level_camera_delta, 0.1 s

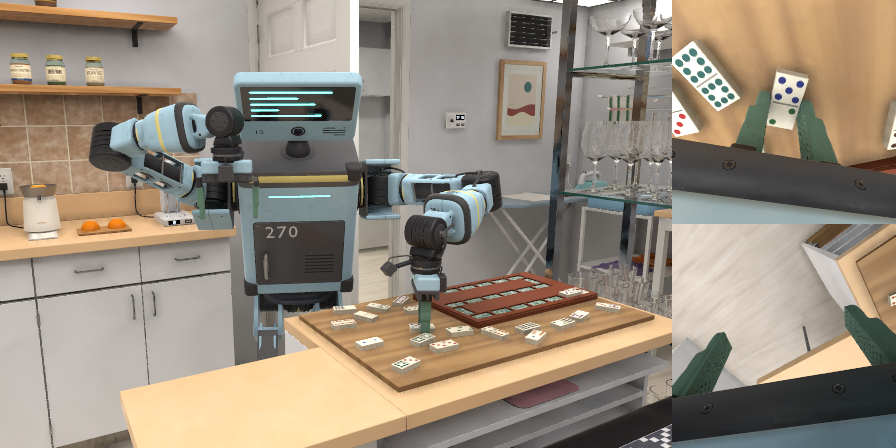R -249 208 1252, 0 100 0, 99 0 11, 110. L 192 442 1149, 1 100 0, 3 0 100, 26. Base. Camera 470, 0 18 98, 100 1 0

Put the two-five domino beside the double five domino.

L500490500500500500489 B500500500
